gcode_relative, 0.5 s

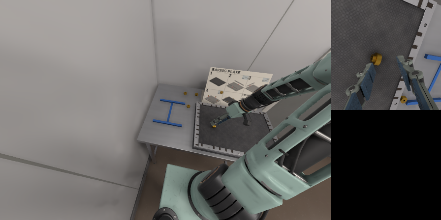R 417 -90 124, 1 36 -93, -50 81 31, 46. Base. Head 12 52. Camera -6 151 715, 60 13 -79, 21 -98 0

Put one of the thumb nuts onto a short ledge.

G91 G1 X0.8 Y8.9 Z-0.2 A-28.4 B0.6 C-34.4 S46.1
